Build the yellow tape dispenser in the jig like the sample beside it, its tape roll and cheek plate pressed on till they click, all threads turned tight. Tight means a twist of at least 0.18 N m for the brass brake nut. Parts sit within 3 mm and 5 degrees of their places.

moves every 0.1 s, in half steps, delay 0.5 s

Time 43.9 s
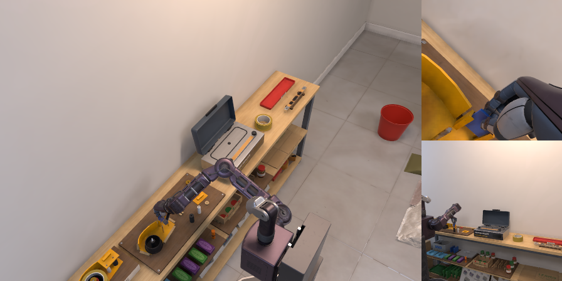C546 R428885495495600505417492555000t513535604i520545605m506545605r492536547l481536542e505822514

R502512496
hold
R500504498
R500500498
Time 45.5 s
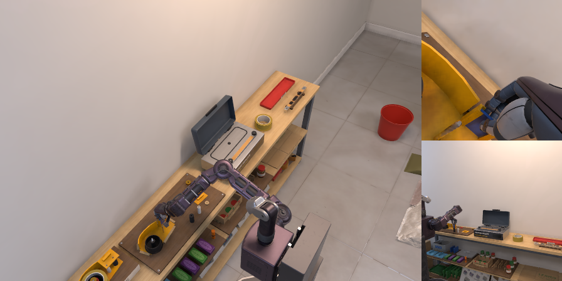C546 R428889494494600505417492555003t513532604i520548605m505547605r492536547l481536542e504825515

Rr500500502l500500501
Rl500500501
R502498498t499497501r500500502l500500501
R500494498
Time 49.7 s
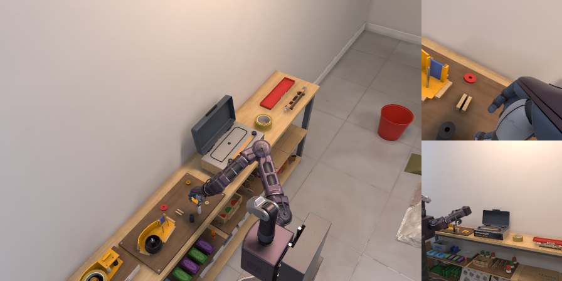C546 R472881511479595479427499568010t513523604i513554604m505536562r491534555l482533550e553825543

R501506496
R501512496
R502520496
R503524494498500500500
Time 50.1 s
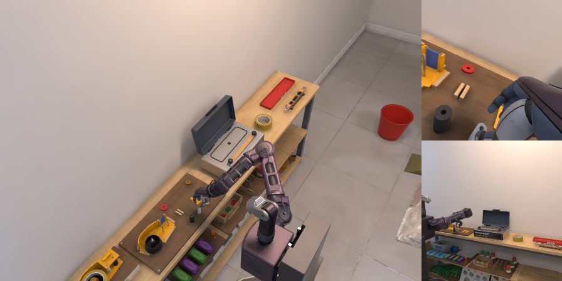C546 R472884511480596479427500568018t513518604i513561605m505536563r492534555l482533550e552827543

R502524496
R500520498
R500514498
R498508498
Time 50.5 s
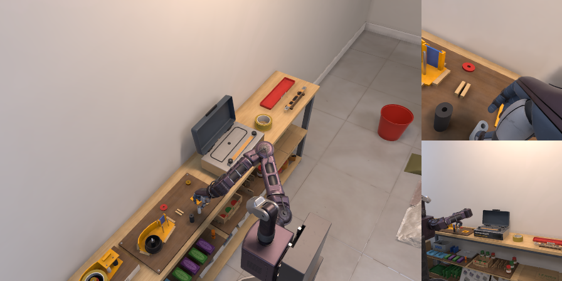C546 R473886511480596479427500568018t513518604i513561605m505536563r492534555l482533550e552828544

hold
R500500498
hold
hold
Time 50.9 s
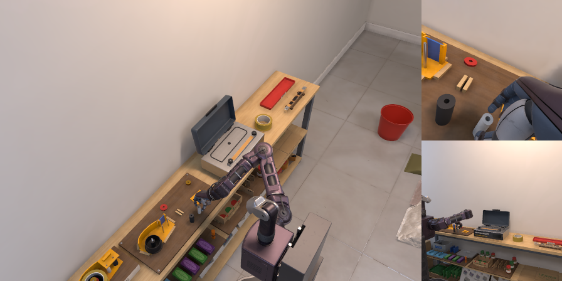C546 R473891511480595478427500568018t513518604i513561605m505536563r492534555l482533550e551831544

hold
Rt500505500i500496500
hold
Rt500505500
Rt500504500i500496500
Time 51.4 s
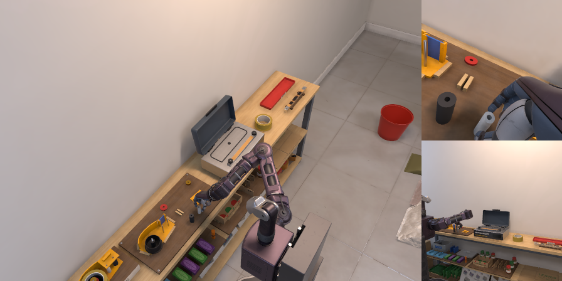C546 R473891511480595478427500568018t513518604i513561605m505536563r492534555l482533550e551832544

Rt500504500i500496500
Ri500496500
Rt500504500i500496500
Rt500504500i500496500
Rt500502500i500495500
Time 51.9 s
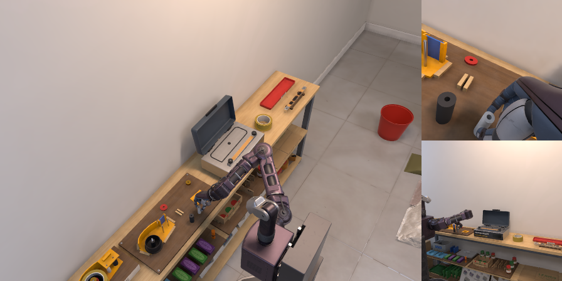C546 R473891511480595478427500568009t513524604i513556605m505536563r492534555l482533550e551832544

Rt500505498i500495498m500500499
Rt501511496i502489496m500500497r500500498l500500498
Rt502517493i503485493
R498498498t502516494i503485494m500500497r500500497
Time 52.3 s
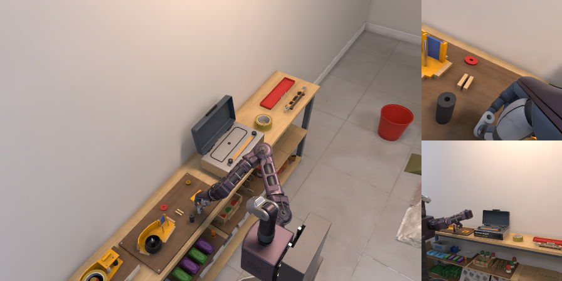C546 R473891511480595478427500568005t513527605i513553606m505536563r492534555l482533550e551832544

R500494498t502516494m500500497l501500498
R500478498r499500498e505482495
R500454498m500500497r499500498l501500498
R495430493
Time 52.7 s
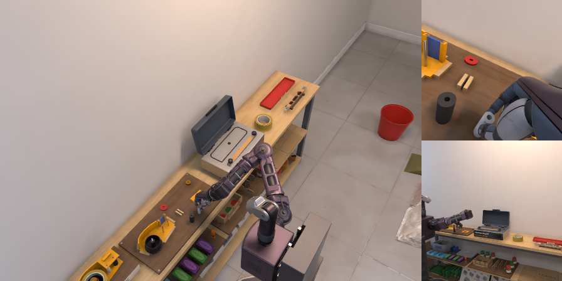C546 R473891511480595478427500568002t513529604i514551605m505537560r492534553l482533548e551832544

R487414488t503515495m500500497r500500498l500500498
R467420476
R437446456502498500500e435452470
R413474440502496500500m500501498r500501498l500501499e404460460
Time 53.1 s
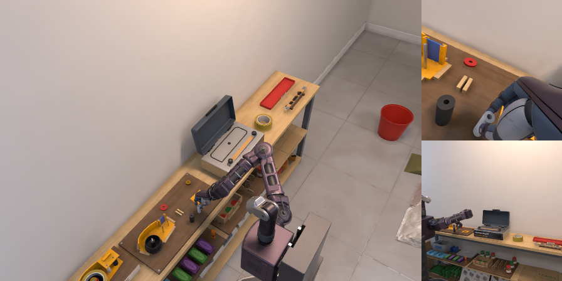C546 R473885511480595478427500568002t512529604i514551605m505537557r491534551l483533546e552828544

R405490435500496500500e397476455
R403496435e397488451
R403496435500496502500e400494445
R406496433
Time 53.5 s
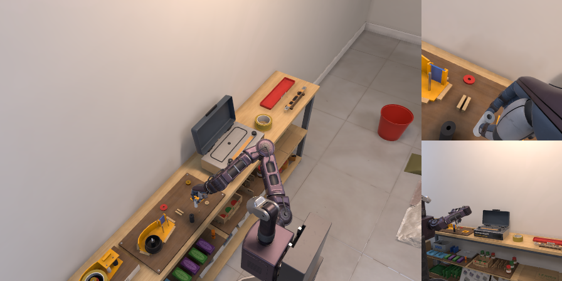C546 R466872506480595478427500568002t512529604i514551605m505537554r492534549l482533545e547819539

R406498433500496502500
R420504445
R452514468t504516494r500501499l500501499
R480514485
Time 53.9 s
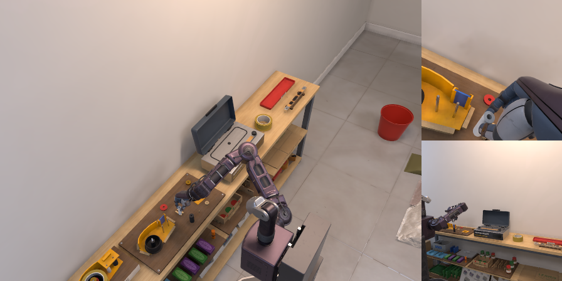C546 R447870493481596478425500566003t513529604i514551605m505538553r492535548l482534544e525815529

hold
hold
hold
R500500498
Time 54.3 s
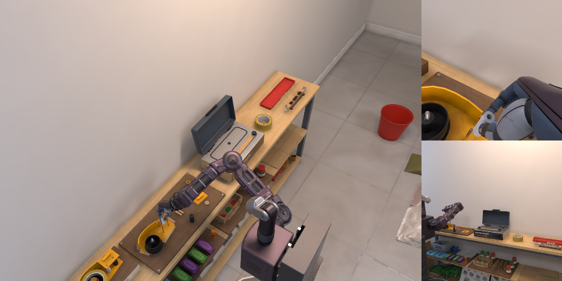C546 R431872482481595477424501564003t513529604i514551605m505538553r492535548l482534543e511818519

hold
R500502498
hold
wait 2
R502500500502500500500
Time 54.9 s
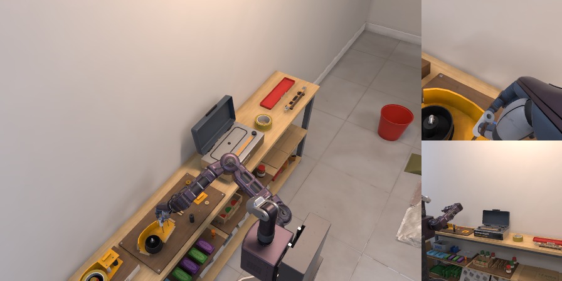C546 R430872482481595477424500565003t514529604i514551605m505538553r492535547l482535543e510818518

R502502500504500499500
R502504500506500499500
R502506498
R502508498504500499500
R502508498
R501506496
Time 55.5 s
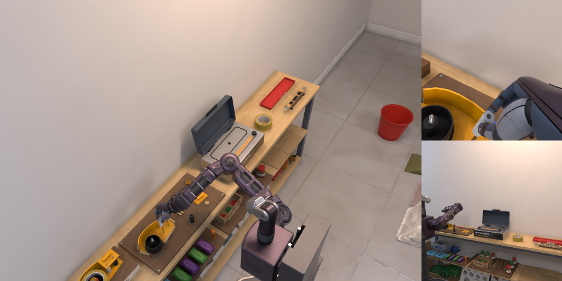C546 R430873482481595478424500565003t514529604i514551605m505538553r492535547l482535543e510818518

R501506496e500498498
R500508498e500498498
R502510498
R502512498
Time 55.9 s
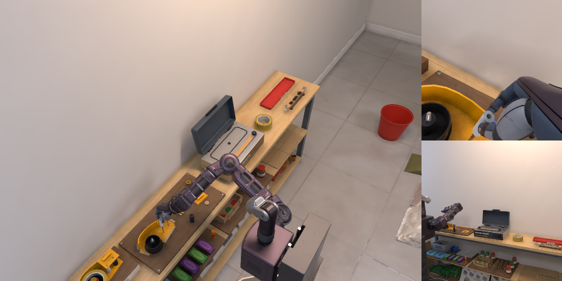C546 R431874483482596481424498565003t514529604i514551605m505538553r492535547l482535543e509819517

R500512498
R500510498
R500510498
R500512498
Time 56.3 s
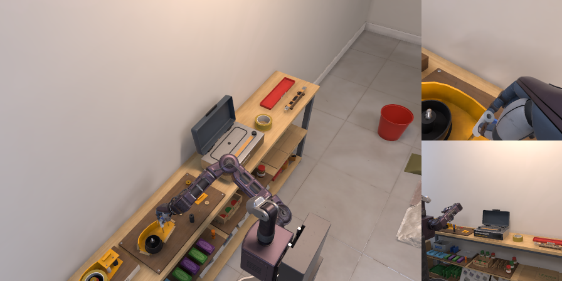C546 R431876482482596481424498565003t514529604i514551605m505538553r492535547l482535543e509819517

R500512498
R501510496
R500510498
R500510498
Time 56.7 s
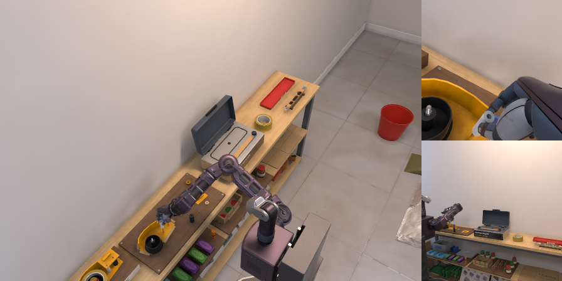C546 R431879483482596481424498565003t514529604i514551605m505538553r492535547l482535543e508820517

R502512498
R502512498
R500512498
R500510498
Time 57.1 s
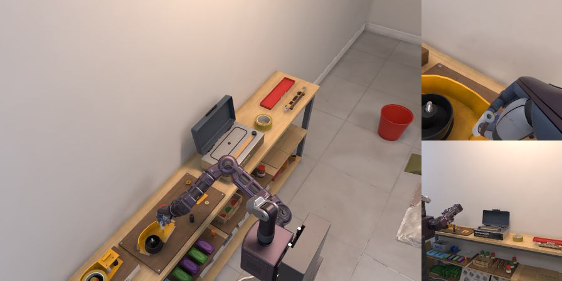C546 R431881482482596481424498564003t514529604i514551605m505538553r492535547l482535543e508822518

R500510498
R500510498
R500512498
R500512498
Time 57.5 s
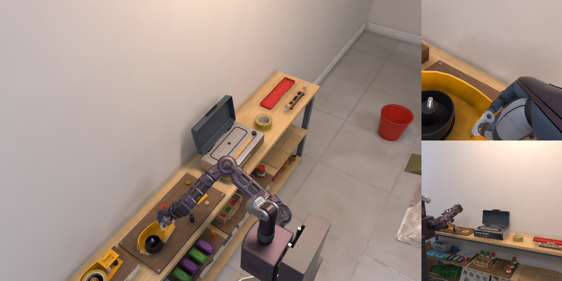C546 R431884482482596481424499564003t514529604i514551605m505538553r492535547l482535543e507823518

R502512498
R502510498
R500510498
R500510498
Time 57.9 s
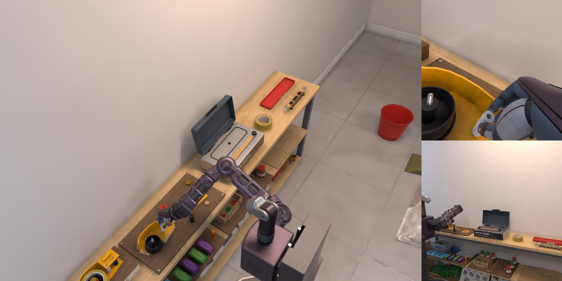C546 R431886482482596481424499565003t514529604i514551605m505538553r492535547l482535543e506825518

R500508498
Re500496498
hold
hold
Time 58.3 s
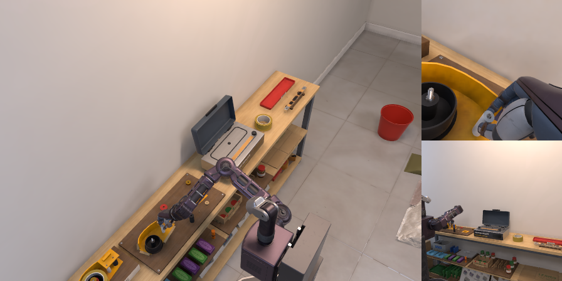C546 R431888482482596481424499565003t514529604i514551605m505538553r492535547l482535543e506826518

hold
R500500498
Rt501508498i500492498
Rt501500500i500499500
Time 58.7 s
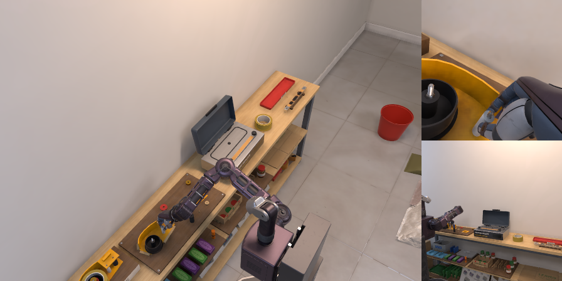C546 R431890483482596481424498565003t514529604i514551605m505538553r492535547l482535543e506826518

Rt500498500i500502500
Rt500496500i501504500
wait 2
Rt499497500i499501500m500499504r500500503l500500502
Rt499497500i498501500m500498506r500499503l500499503
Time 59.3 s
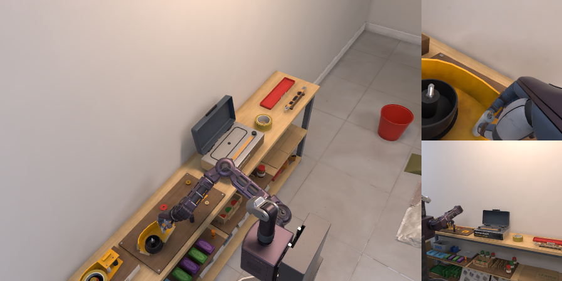C546 R431890483482596481424498565005t514527604i514552605m505538553r492535547l482535543e506826518

Ri498502500m500499507r500499506l500498505
Rm500500505l500499503
R500496498m500501503r500499504l500500503
R500492498t499499500m500500502r500500502
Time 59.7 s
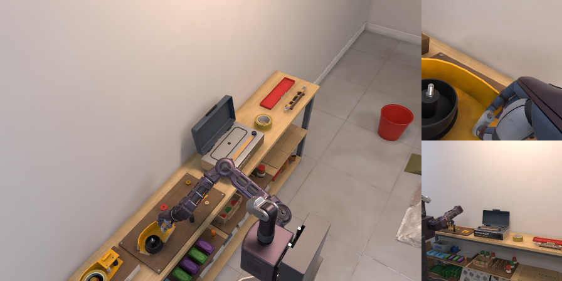C546 R431890483482596481424499565010t514524604i515556605m505538553r492535547l482535543e506826518

R502478498m500500502r500500502l501499502
R502460498
R510444501498500502500l500500501
R525436509496500503500e538464519
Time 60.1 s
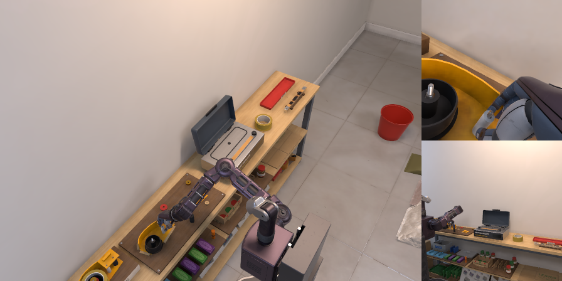C546 R431890483482596481424499565013t513522604i513558605m505536561r492534554l482533548e506826518

R552450523491502507500e559470542
R578478536486502512500e580492565
R595502544482504514500l501500500e599514579
R603510549480504516500e611530579
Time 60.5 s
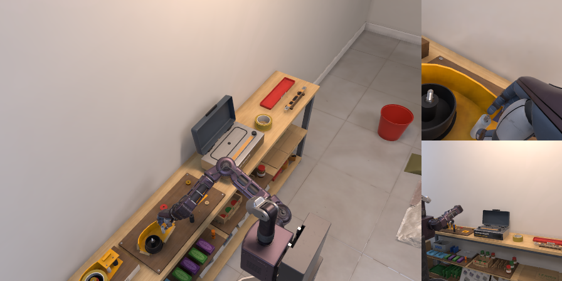C546 R431883483481596480424499565013t512521604i513558605m506536562r492534555l482533550e508823518

R597514545482504514500e614538571
R593520542482504514500e615548559
R569528531487502508500
R534534514494500503500
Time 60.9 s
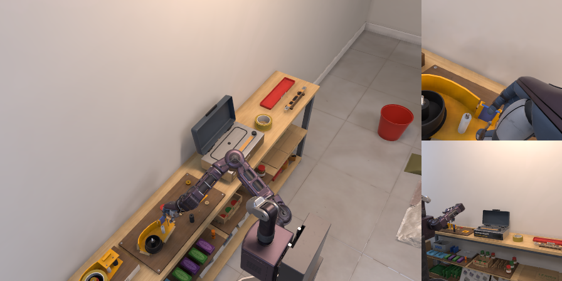C546 R445877489474592472425498566013t512521604i513558605m506536562r492534556l482533550e523820530

R508530501
hold
hold
hold
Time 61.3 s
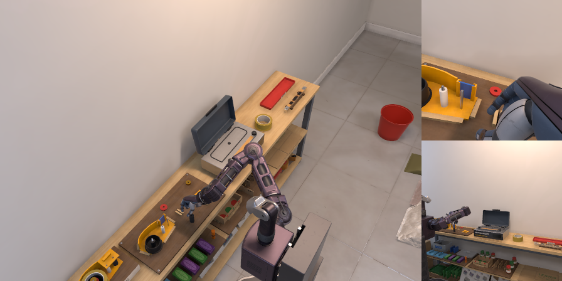C546 R462880497464586463427499568013t512521604i513558605m506536562r492534556l482533550e545829543

R500506498t500493500i500506500
R498512498
R500520498
R500524500500502500500
